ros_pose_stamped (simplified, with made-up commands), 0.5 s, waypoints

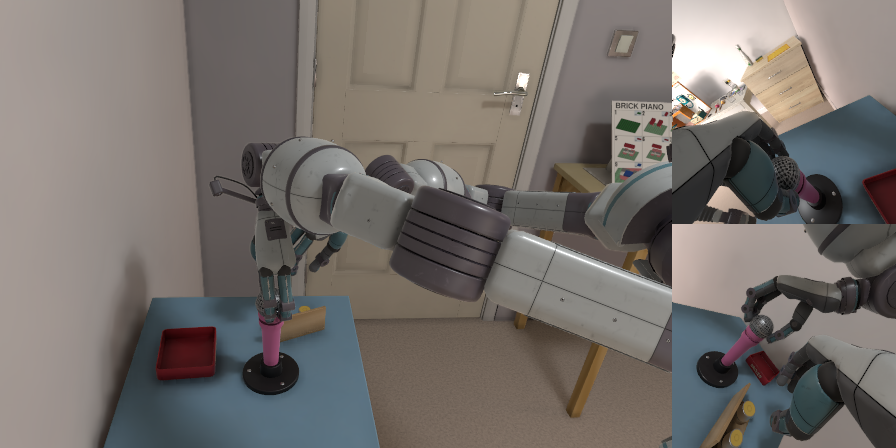R 757 -231 165, 38 0 -92, 76 58 31, 39, tips 21 28 153, 33 88 155, 9 88 154. L 797 -73 182, 0 0 -100, 39 -92 0, 48, tips 22 -23 153, 30 -92 155, 6 -91 154. Camera 648 692 781, 4 -87 -48, -99 -9 6
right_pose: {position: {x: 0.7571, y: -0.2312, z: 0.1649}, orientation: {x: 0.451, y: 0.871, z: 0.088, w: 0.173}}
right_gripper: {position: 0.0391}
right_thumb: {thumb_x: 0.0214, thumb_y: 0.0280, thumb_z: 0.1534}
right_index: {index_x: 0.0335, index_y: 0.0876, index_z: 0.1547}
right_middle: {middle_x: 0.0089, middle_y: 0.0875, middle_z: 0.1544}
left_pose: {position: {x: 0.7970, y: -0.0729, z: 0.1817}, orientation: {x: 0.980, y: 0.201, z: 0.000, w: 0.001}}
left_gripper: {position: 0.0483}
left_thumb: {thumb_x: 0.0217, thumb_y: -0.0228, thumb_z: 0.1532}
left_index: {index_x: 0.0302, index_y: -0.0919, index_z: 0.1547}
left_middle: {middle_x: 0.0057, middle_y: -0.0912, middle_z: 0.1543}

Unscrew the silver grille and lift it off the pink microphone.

right_pose: {position: {x: 0.7565, y: -0.2310, z: 0.1654}, orientation: {x: 0.451, y: 0.871, z: 0.088, w: 0.173}}
right_thumb: {thumb_x: 0.0216, thumb_y: 0.0283, thumb_z: 0.1532}
right_index: {index_x: 0.0334, index_y: 0.0873, index_z: 0.1546}
right_middle: {middle_x: 0.0092, middle_y: 0.0871, middle_z: 0.1543}
left_pose: {position: {x: 0.7960, y: -0.0732, z: 0.1847}, orientation: {x: 0.980, y: 0.201, z: 0.000, w: 0.001}}
left_gripper: {position: 0.0506}
left_thumb: {thumb_x: 0.0218, thumb_y: -0.0215, thumb_z: 0.1534}
left_index: {index_x: 0.0302, index_y: -0.0930, index_z: 0.1547}
left_middle: {middle_x: 0.0055, middle_y: -0.0923, middle_z: 0.1544}
